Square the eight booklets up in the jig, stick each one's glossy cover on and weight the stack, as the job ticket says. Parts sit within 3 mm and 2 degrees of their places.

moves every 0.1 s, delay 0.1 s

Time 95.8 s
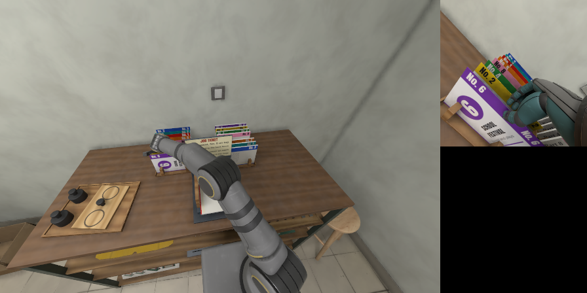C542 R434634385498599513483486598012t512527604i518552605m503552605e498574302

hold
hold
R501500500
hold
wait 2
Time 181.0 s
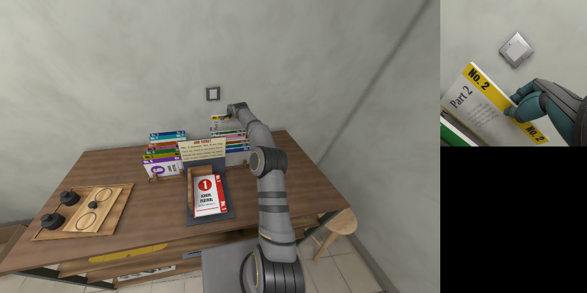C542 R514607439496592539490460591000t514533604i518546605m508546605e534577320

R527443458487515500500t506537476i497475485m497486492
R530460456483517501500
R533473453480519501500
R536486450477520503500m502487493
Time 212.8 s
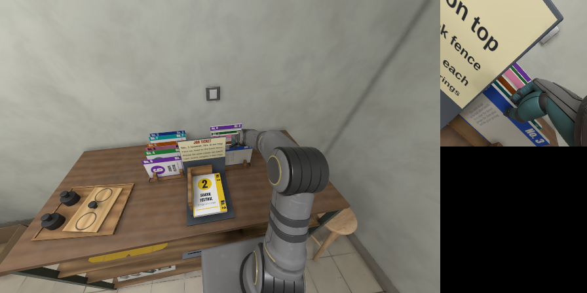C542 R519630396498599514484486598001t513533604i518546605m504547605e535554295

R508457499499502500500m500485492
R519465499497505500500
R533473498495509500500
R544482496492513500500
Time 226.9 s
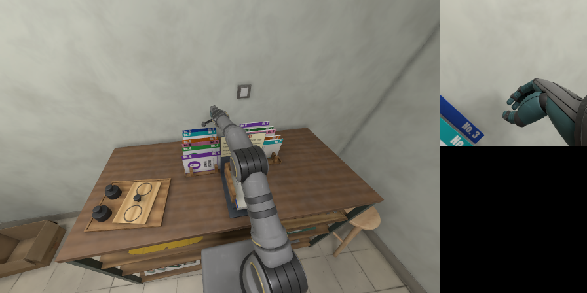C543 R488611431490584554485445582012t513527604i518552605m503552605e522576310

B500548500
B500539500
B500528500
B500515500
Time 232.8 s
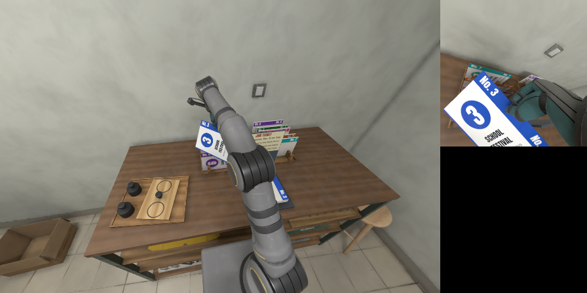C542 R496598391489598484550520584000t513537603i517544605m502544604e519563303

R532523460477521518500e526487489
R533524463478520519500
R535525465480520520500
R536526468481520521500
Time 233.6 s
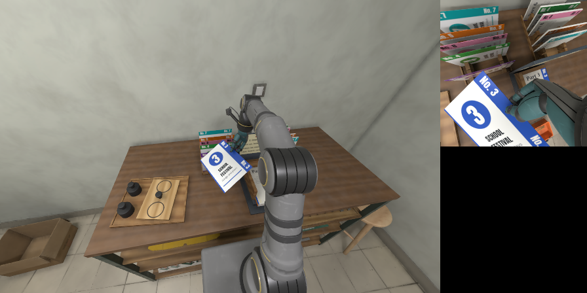C542 R516613367439568460557573538000t513537603i517544605m502544604e533556295

R540532479488520525500
R540532480490520526500
R540532482491520526500
R537531483493518525500
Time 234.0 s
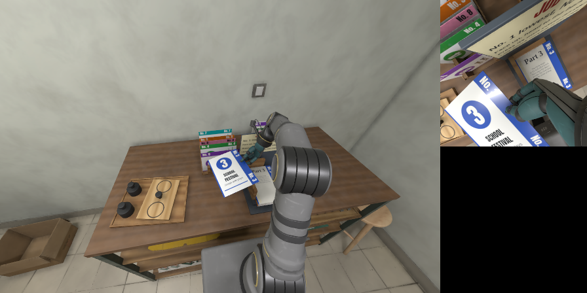C542 R528622360415542468540591515000t513537603i517544605m502544604e540556296

R533528486495516522500
R526522489496513518500
R519516491498510513500
R511509495499506508500
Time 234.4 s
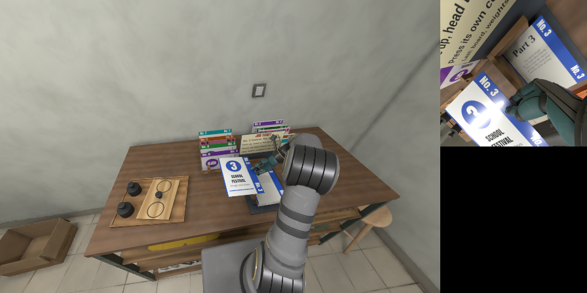C542 R538631356403517483517598503000t513537603i517544605m502544604e547559300

R506505497
hold
hold
Rt503532479i498475484
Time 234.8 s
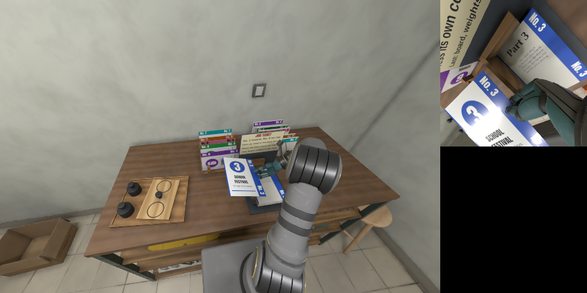C542 R541633355401510488510599502000t513537603i517544605m502544604e549560301

hold
B500499500
B500493500
B500481500
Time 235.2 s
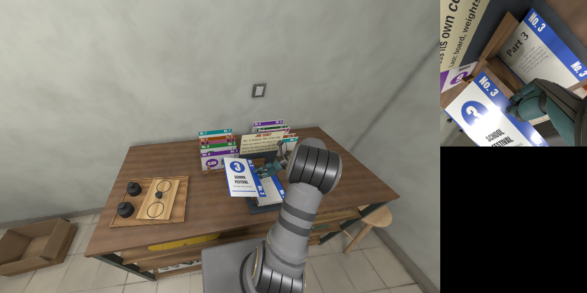C542 R541633355401510488510599502000t512537603i517544605m502544604e549560301

B500468500
B500456499
R502500501 B500447499
B500440499
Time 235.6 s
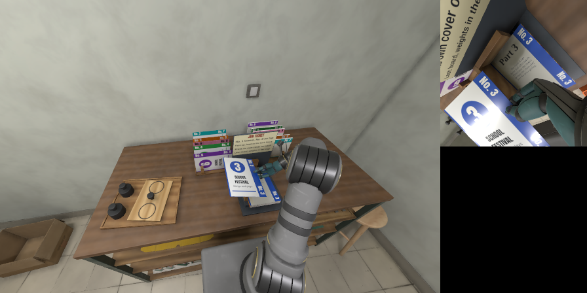C542 R545632353401510489510599502000t512537603i517544605m502544604e553560299

B500437499
B500437499
B500440499
B500447500
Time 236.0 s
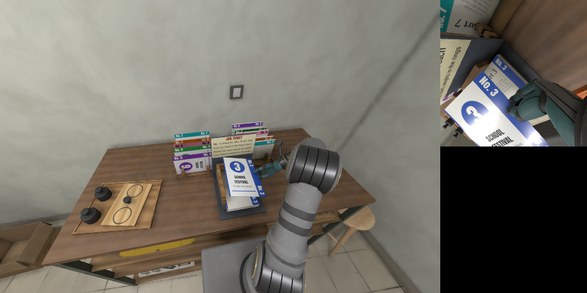C541 R543629356401510490510599501000t512537603i517544605m502544604e550556302

B500456500
B500467500
B500480499
hold
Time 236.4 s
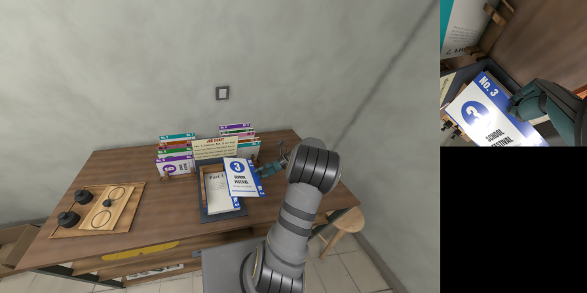C542 R544630357401510487510599502000t512537603i517544605m502544604e552557303

hold
hold
hold
hold
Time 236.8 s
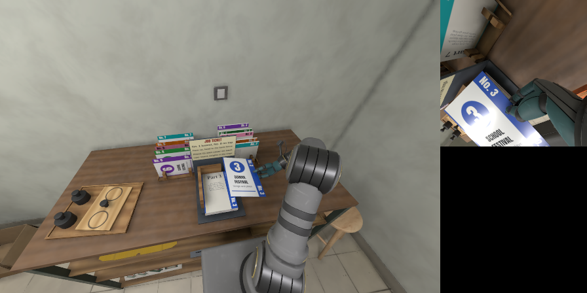C543 R537631352401510489510599502000t512537603i517544605m502544604e545559298

hold
hold
R494505498500500499500
R488512495
R477522492500499497500
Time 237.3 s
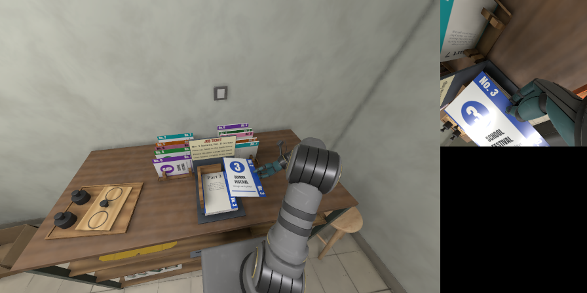C543 R537632352401511489510599501000t512537603i517544605m502544604e545559298

R469531489500499496500
R464537488500499496500
R462539490501499496500
R467536496
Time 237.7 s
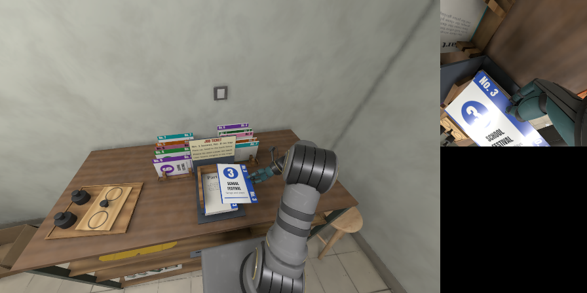C543 R528640349402514488514599502000t512537603i517544605m502544604e542558298

R473532503500500497500
R480527511500500496500
R485523517500500494500
R489520519501500494500
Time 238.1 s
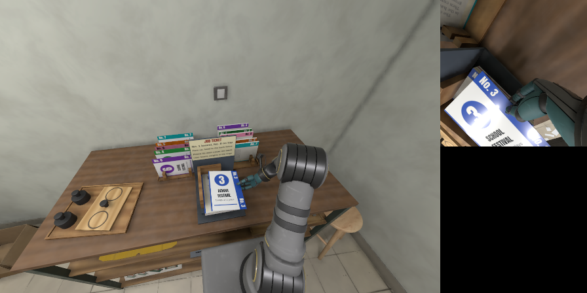C543 R519651349402517487517599502000t512537603i517544605m502544604e541560301

R492517516501500494500
R495511511
hold
hold
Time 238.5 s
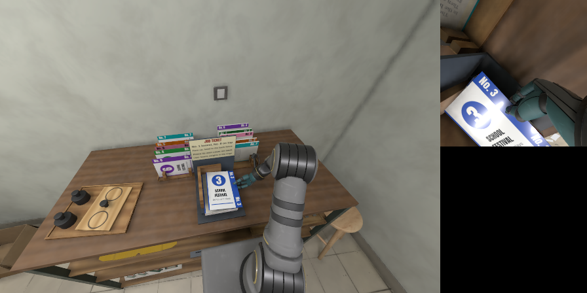C543 R516657354404523487523597503000t512537603i517544605m502544604e539563305

Rt503532480m502486492
hold
hold
Rt501518492i499487494m501493496
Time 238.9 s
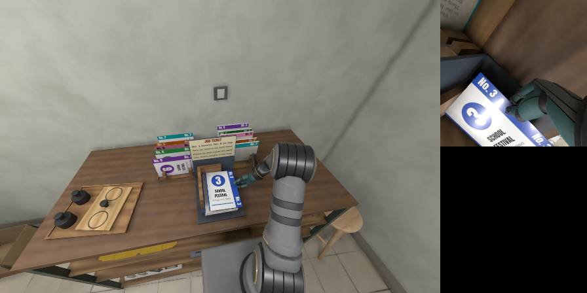C543 R515658355404524487524597503000t512537603i517543605m503544605e539564306

Rt500501500i500501500m499500500
Rt500500499i500502500m499501500
Rt500500499i500502500m499502500
Rt500499499i500502500m500502500
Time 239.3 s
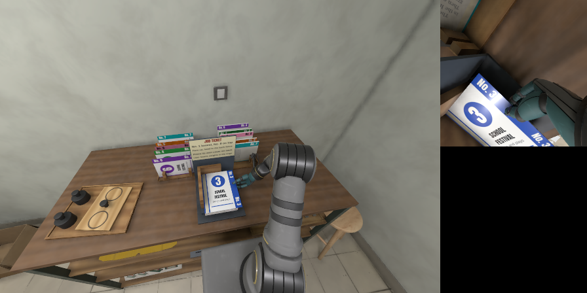C543 R516658355404524488524597503000t512534604i517545605m503545605e539563306

Rt500498500i500503500m500502500
Rt500494500i500506500m500506500
Rt500494501i500505500m501505500
hold
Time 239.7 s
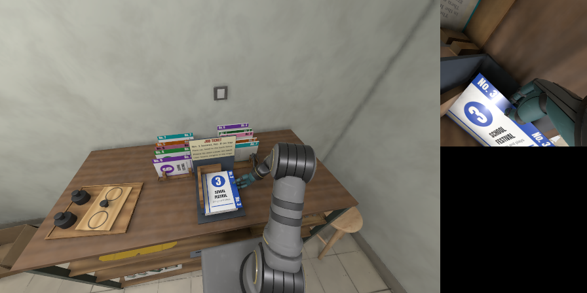C543 R516658355404524488524597503004t512532603i517549605m502548605e539563306

hold
R504501501
R511502502
R516502502500500499500
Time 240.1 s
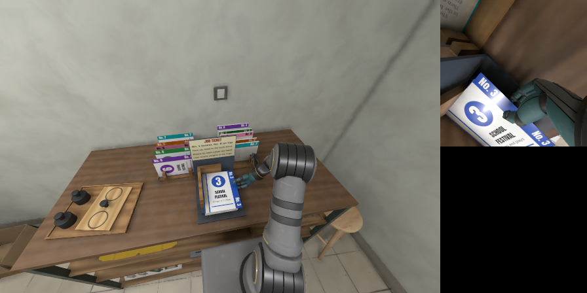C543 R516658355404524488524597503012t512527604i517552605m503552605e539564306

R519501500
R517498495501499498500
R513495487501497496500
R508493481501497495500
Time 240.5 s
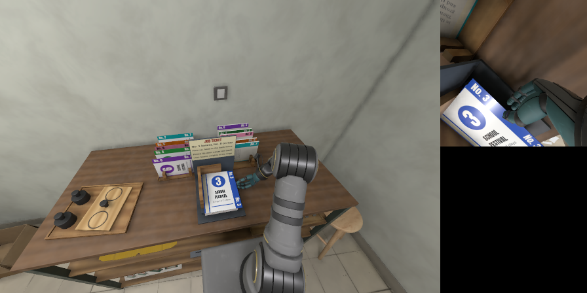C543 R521658354404525487525597504012t512527604i517552605m503552605e540564306

R504493479500497495500
R498494482500497496500
R491496488
R485498493
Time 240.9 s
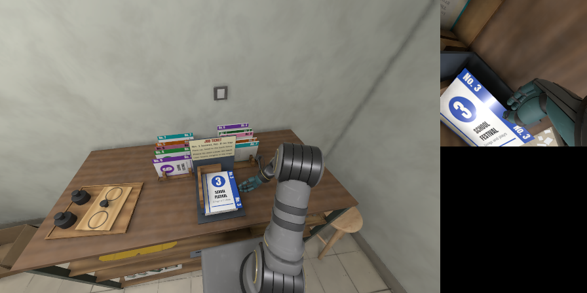C543 R522656348406530484530595505012t512527604i517552605m503552605e539560302

R481499496
R482500500
R484500503
R489500504
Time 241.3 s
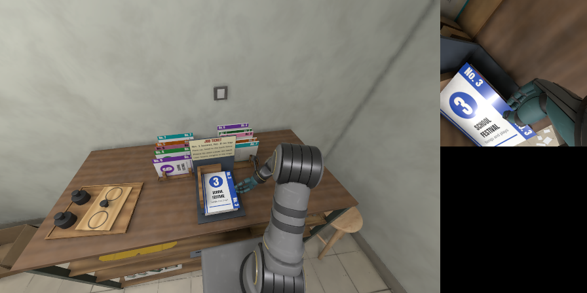C543 R517656347406531484530595505012t512527604i517552605m503552605e537559300

hold
hold
hold
R504498502
R509496502501500498500
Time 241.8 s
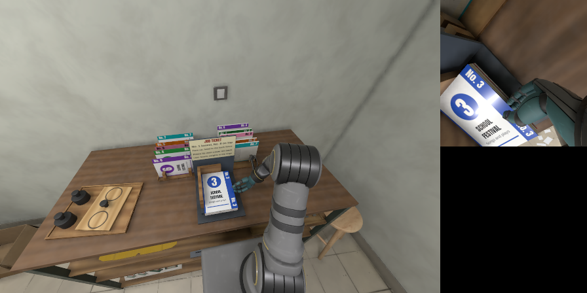C543 R515656348406531484530595505012t512527604i517552605m503552605e536559300

R509487502501500495500
R506479501502500492500
R497476500502500490500
R489478499502500488500
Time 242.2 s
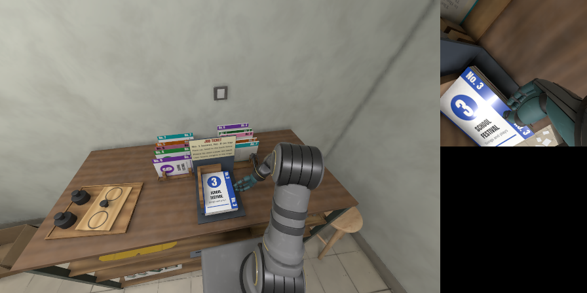C543 R517653348408535484534594506012t512527604i517552605m503552605e536557297

R478485498502500485500
R469492497503500482500
R459498496503500479500
R452500496504500476500
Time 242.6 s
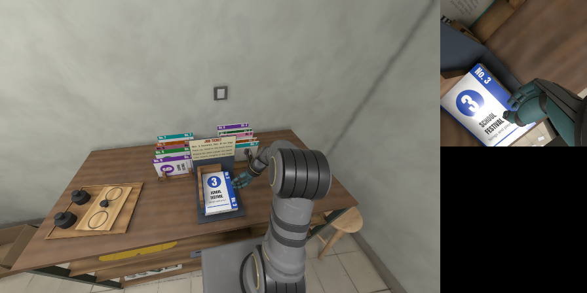C543 R512648348414549485548587508012t512527604i517552605m503552605e532553289

R448501496504500475500
R448500496505500475500
R454500497505500479500
R462502497504500483500
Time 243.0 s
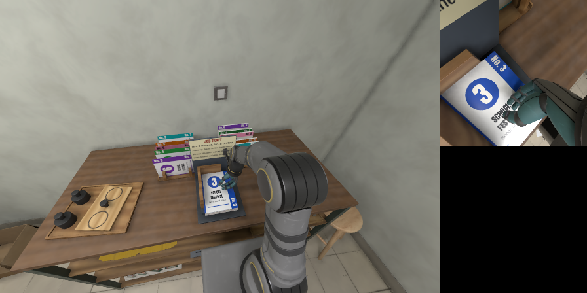C543 R497649346430570487569571512012t512527604i517552605m503552605e525551284

R474508498503501488500
R484514499502501492500
R493518500
R498519500
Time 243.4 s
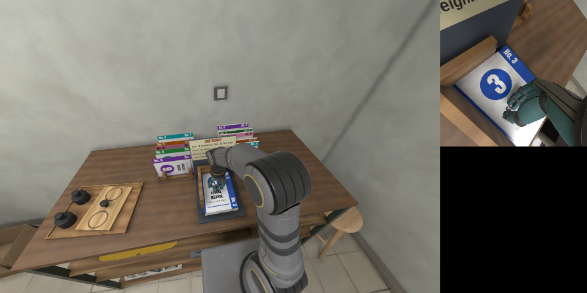C543 R487651345442581490580558514012t512527604i517552605m503552605e520552286

R500514500
hold
Ri500501501m500504502
Rm500506503
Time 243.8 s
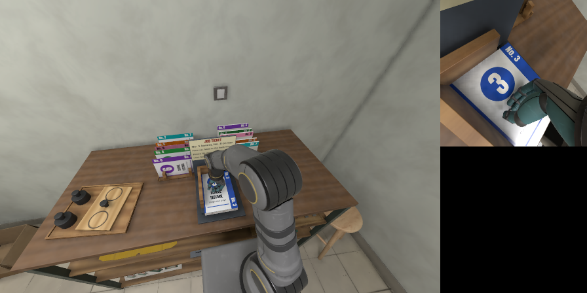C542 R487655346444582491581557514008t512527604i517550604m504547603e518553288

Ri501503502m500507504
Ri501504502m500509504
R498504500i501505502
R498495500i501506501m500510503
R498485500i501507501m499511503
R501471502500499501500m499510503
